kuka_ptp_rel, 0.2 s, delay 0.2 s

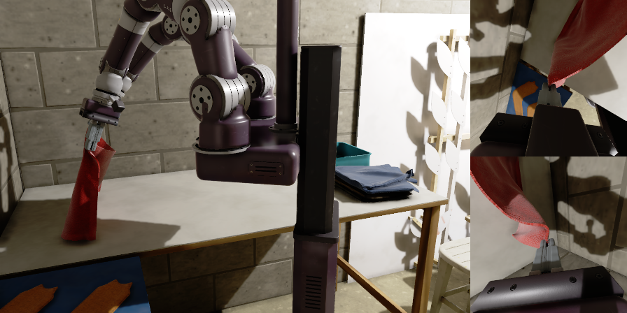R joints 13 47 6 76 56 35 -3, 660 -220 1095, 52 37 -77, 62 47 63, 3. L joints -26 10 40 86 -33 38 7, 471 75 1091, 28 24 -93, -64 -67 -37, 3. Torso joints 819. Base. Camera -176 995 1342, 24 -93 -27, -97 -24 -2

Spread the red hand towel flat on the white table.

R: PTP_REL {A1 0.15, A2 -0.61, A3 -0.15, A4 -0.22, A5 1.25, A6 0.51, A7 -0.27}
R: GRIP(0.5)
L: PTP_REL {A1 -0.04, A2 -1.75, A3 -0.65, A4 1.44, A5 -0.17, A6 -0.02, A7 -3.23}
L: GRIP(0.0)
